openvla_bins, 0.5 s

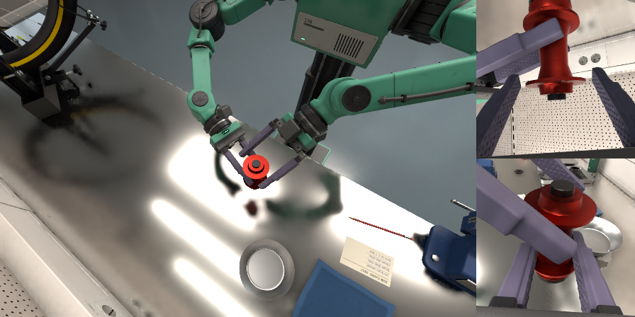R 43 41 534, 60 79 -11, -79 56 -26, 33. L 36 21 495, -71 62 34, 47 77 -42, 80. Camera 1574, -3 -47 -88

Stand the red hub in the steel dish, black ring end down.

128 128 128 128 128 128 0 128 128 128 128 128 128 160
